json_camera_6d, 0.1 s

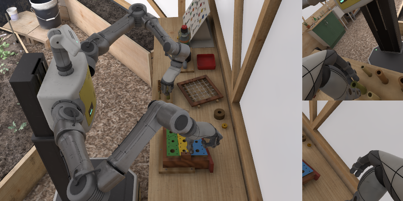R 179 162 1160, 7 72 69, 95 -27 19, 66, tips 12 10 134, 25 92 135, 7 92 135, -11 43 71. L 91 -50 1772, 7 72 69, 59 -59 56, 14, tips 16 -33 135, 26 -63 136, 7 -64 136, -11 -44 71. Base. Camera 1268, -7 -72 -69
{"right": {"position": [0.179, 0.162, 1.160], "rotation": [-0.319, -0.638, 0.701, 0.945, -0.268, 0.187], "gripper": 0.066, "thumb": [0.012, 0.010, 0.134], "index": [0.025, 0.092, 0.135], "middle": [0.007, 0.092, 0.135], "ring": [-0.011, 0.043, 0.071]}, "left": {"position": [0.091, -0.050, 1.772], "rotation": [-0.805, -0.363, 0.469, 0.588, -0.586, 0.557], "gripper": 0.014, "thumb": [0.016, -0.033, 0.135], "index": [0.026, -0.063, 0.136], "middle": [0.007, -0.064, 0.136], "ring": [-0.011, -0.044, 0.071]}, "base": [0.000, 0.000, 0.000]}

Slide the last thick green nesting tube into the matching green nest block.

{"right": {"position": [0.179, 0.162, 1.160], "rotation": [-0.319, -0.637, 0.701, 0.945, -0.268, 0.187], "gripper": 0.066, "thumb": [0.012, 0.010, 0.134], "index": [0.025, 0.092, 0.135], "middle": [0.007, 0.092, 0.135], "ring": [-0.011, 0.044, 0.071]}, "left": {"position": [0.091, -0.050, 1.772], "rotation": [-0.805, -0.363, 0.469, 0.588, -0.586, 0.557], "gripper": 0.000, "thumb": [0.017, -0.045, 0.131], "index": [0.025, -0.059, 0.134], "middle": [0.006, -0.060, 0.133], "ring": [-0.011, -0.044, 0.068]}, "base": [0.000, 0.000, 0.000]}
